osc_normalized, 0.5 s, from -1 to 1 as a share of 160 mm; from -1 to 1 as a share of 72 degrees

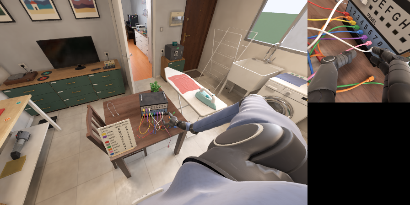R 685 -535 806, 89 19 -41, 39 -80 46, 42, tips 0 -18 177, 15 47 178, -15 47 178. Base. Camera 123 -55 1739, 61 -39 -69, -54 -84 0

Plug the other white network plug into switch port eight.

[0.066, 0.096, -0.075, 0.002, -0.001, 0.001, 0.44, 0.000, 0.000, 0.000, 0.000, 0.000, 0.000, 0.000, 0.000, 0.000, 0.000, 0.000, 0.000]
